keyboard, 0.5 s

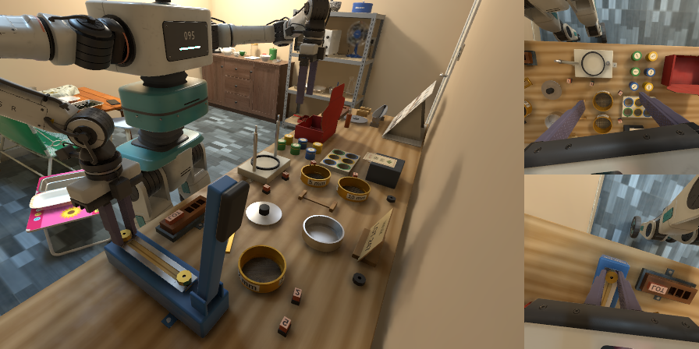R -295 443 435, 0 100 0, 41 0 91, 27. L 165 228 927, 0 100 0, 38 0 92, 128. Base. Camera 524, 3 52 85, 100 -5 0

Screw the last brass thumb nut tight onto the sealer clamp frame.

R> e60 x3
